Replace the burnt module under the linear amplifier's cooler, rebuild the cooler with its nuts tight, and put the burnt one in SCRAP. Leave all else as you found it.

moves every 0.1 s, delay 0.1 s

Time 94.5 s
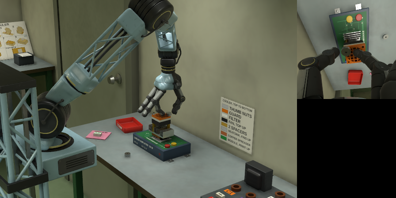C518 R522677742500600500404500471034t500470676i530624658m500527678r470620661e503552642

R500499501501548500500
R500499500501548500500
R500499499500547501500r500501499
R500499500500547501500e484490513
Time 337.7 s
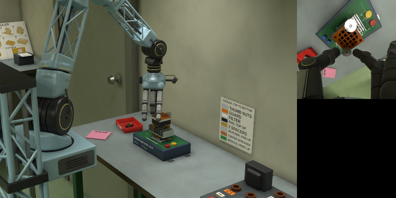C518 R507676746500600500489500401035t500470675i530612667m500528678r470609669e439531690

R500500500500490500500t500501501r500514490
R500500500500478500500i500505496r500511492
R500499499500466500500i500505495
R500499499500458500500i500505495r500502498
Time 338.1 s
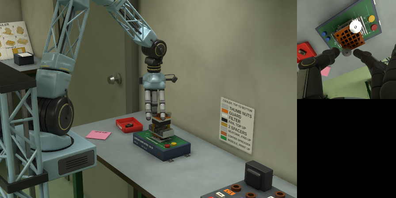C518 R507676746500600500520500402034t500471676i530619662m500527678r470622659e441530688

R500499500501456500500i500505496r500503497
R500499500501455500500i500503497
R500500500500455500500i500503497
R500500500500455500500i500505496
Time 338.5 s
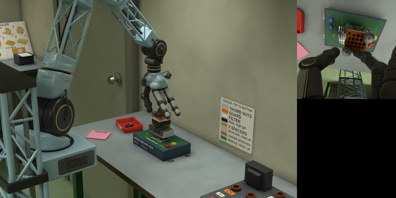C518 R507676745500600500572500430033t500471676i530619662m500527678r470622659e444530685

R500500500500455500500i500505496
R500500500500455500500
R500501500500459500500t500504500i500504496m500497501r500503497
R500501500500466500500t500505500i500503497m500494501
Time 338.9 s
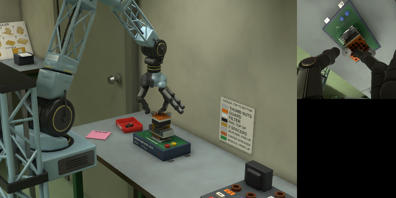C518 R507676746500600500600500498032t500472676i530622659m500527678r470622659e450529681

R500501500500477500500t500505500m500495500
R500500500t500505500m500494500r500503497
R500500500500498500500t500505500m500494500
Rt500506498i500503497m500490497r500503497
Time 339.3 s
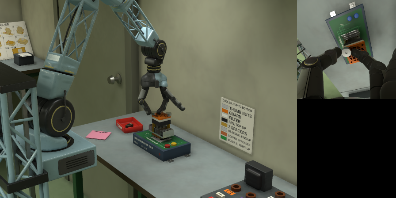C518 R507677746500600500598500519022t500476676i530621660m500521679r470621660e451529680

R500500500500504500500t500520492i500499500m500471486r500500499
R500501500500511500500t500531484i500496503m500456473r500496503
R500500500500522500500t500528486i500494505m500459476r500494505
R500499500501535500500t500529486i500495504m500459477r500495504
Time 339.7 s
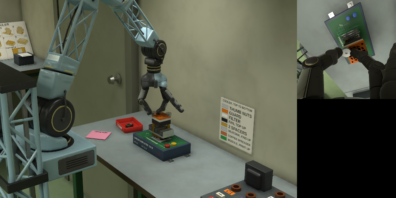C518 R507677746500600500600500502017t500479675i530614666m500519677r470614666e450530681

R500499500501543500500t500530486i500496503m500456475r500496503e493500505
R500499499500546500500t500530485m500456474r500496502
R500500500500547501500i500497502r500497502
R500500500500546500500t500530486m500456475r500498501
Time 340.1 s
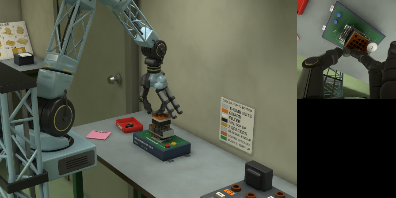C518 R507677746500600500579500439017t500479675i530610669m500519677r470609670e446530684

R500500499500546500500r500495503
R499500500500546500500
R499500500500542501500i500498501r500495503
R499500500500525501500
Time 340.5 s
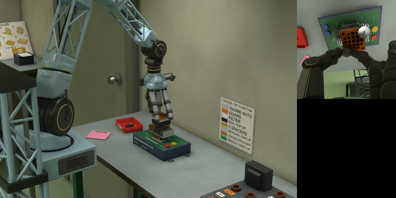C518 R507677746500600500531500405017t500479675i530608670m500519678r470605672e443530687

R499500500500508500500
Rt500529486i500497502m500456475r500498501
hold
R499500500500501500500
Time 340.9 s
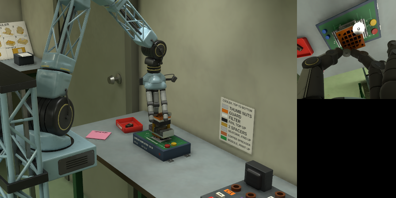C518 R507677746500600500517500401017t500479675i530605672m500519678r470602674e441530688

R499500500500503500500
R499500500500505500500m500457475r500499500
R499500500500506501500
R499500500500506501500i500501499r500498501
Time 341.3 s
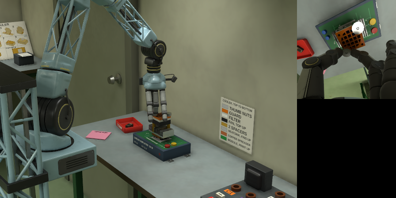C518 R507677746500600500513500401018t500479675i530604673m500519678r470600674e441530689

R499500500500505500500m500456475r500497501
Ri500500499m500455474
Ri500497501r500497501
Ri500496502r500497501
Rt500522491m500467484r500499501
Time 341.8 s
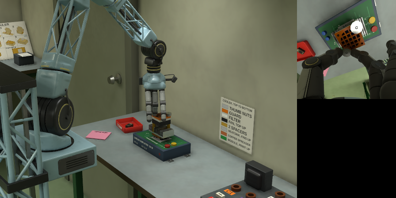C518 R507677746500600500509500400018t500479675i530601674m500520678r470595676e440531689

Rt500506498i500501500m500489497r500501500
R500499499t500499500i500503499m500500501
Rm500500499
Rt500500499m500500499
R500500500t500500499m500500499
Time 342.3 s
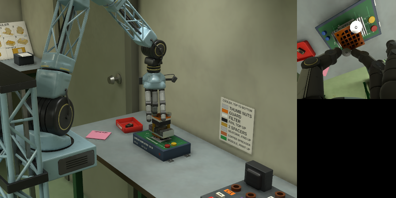C518 R507677745500600500508500400023t500476676i530604673m500522678r470597676e440530689

R500500500t500498500m500502500
Rt500493500i500508495m500507500r500511494
Rt500491500i500510493m500509500r500517490
Rt500494500i500510493m500505500r500520487
Ri500510493r500515489
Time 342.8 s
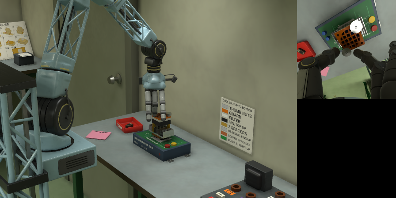C518 R507677745500600500508500400037t500469676i530611668m500529678r470609669e440530689

Ri500511491r500511491
Ri500508493r500507494
hold
Rr500502498
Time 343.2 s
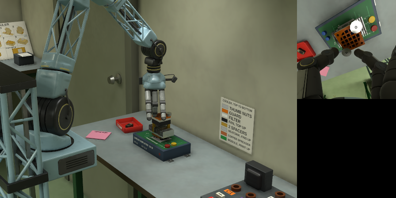C518 R507677745500600500508500400039t500468676i530620661m500530678r470623658e440530689

Ri500505496
Rr500501499
Ri500504496m500501500
R500496500t500496500m500504500
R500490500t500492500i500501499m500507500
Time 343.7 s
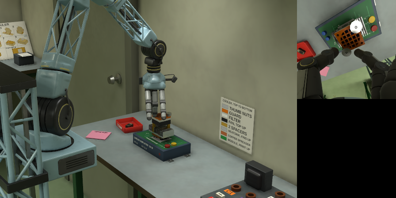C518 R507676745500600500508500400039t500468676i530624658m500530678r470624657e440530689

R500482499t500490500m500510500
R500474499t500489500m500511500
R497466496t500491500m500509500
R493461492
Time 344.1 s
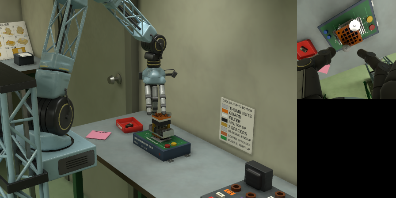C518 R507667745500600500508500400061t500457676i530625657m500542678r470624657e437527682

R489462488t500496500
R488469485
R489478487
R492485491
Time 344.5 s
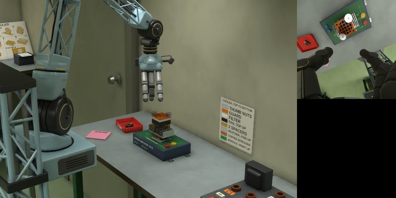C518 R502652740501600500508500400069t500453676i530625657m500545678r470624657e431521670

R495492495
R498497498
hold
hold
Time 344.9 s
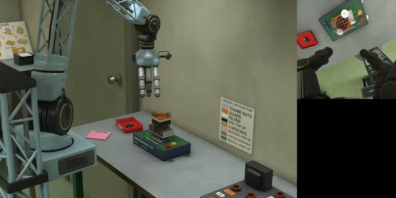C518 R500649738500600500508500400070t500452676i530625657m500545678r470624657e429520667

hold
hold
hold
hold
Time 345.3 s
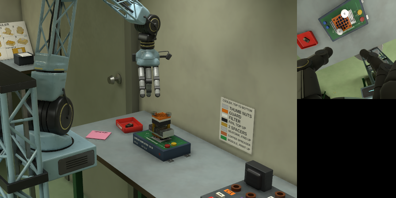C518 R500649738500600500508500400070t500452676i530625657m500545678r470624657e429520667

hold
hold
hold
hold
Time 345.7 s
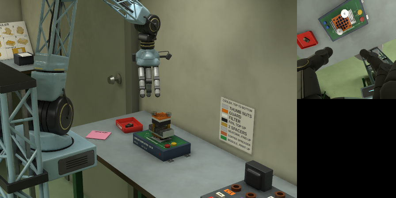C518 R500649738500600500508500400070t500452676i530625657m500545678r470624657e430520667

done
